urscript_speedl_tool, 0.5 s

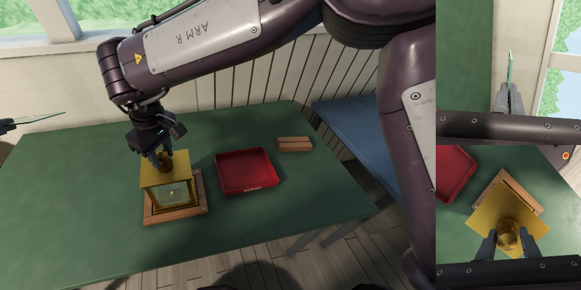R -143 393 311, 0 100 0, -50 0 -86, 38. L -449 272 303, -19 47 86, -10 -88 46, 2. Base. Head -8 48. Camera 603, 0 74 67, 100 0 0

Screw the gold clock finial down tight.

speedl(in_tool([0.000, 0.000, 0.000, 0.01, 0.00, -2.09]), a=5) # right
rq_move(168) # right
speedl(in_tool([0.000, 0.000, 0.000, 0.00, 0.00, 0.00]), a=5) # left
rq_move(248) # left
set_base([0.000, 0.000, 0.000])
set_head([0.00, 0.00])
